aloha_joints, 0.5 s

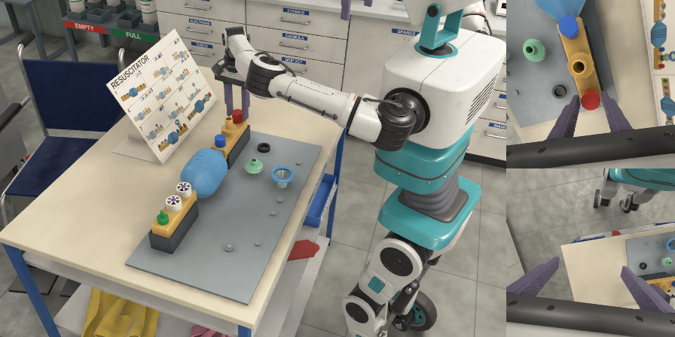R joints 145 37 -112 89 -48 105 -132, 406 -211 403, 0 0 -100, 0 100 0, 128. L joints 100 17 -108 58 -74 83 139, 595 144 122, 0 0 -100, 98 19 0, 45. Torso joints 400. Base. Camera -293 1119 984, 50 -59 -64, -77 -64 -1
[1.747, 0.296, -1.880, 1.005, -1.288, 1.447, 2.425, 0.35, 2.532, 0.654, -1.960, 1.548, -0.840, 1.831, -2.299, 1.00, 0.400, 0.000, 0.000, 0.000]

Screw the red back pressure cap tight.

[1.744, 0.296, -1.874, 1.005, -1.294, 1.450, 2.348, 0.22, 2.532, 0.654, -1.960, 1.548, -0.840, 1.831, -2.299, 1.00, 0.400, 0.000, 0.000, 0.000]
